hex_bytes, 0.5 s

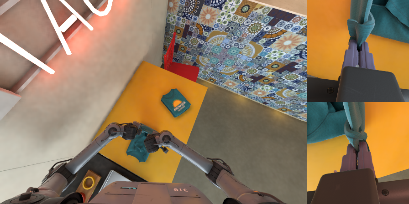R 11 821 19, 9 98 19, 43 -21 88, 7. L -109 821 78, 9 98 19, -44 21 -87, 6. Base. Camera 1766, 0 95 31, 100 0 0

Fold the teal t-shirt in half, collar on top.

7F44AC7DA73A7F37F8F3781EB527CF8A78047F9F2A800800800
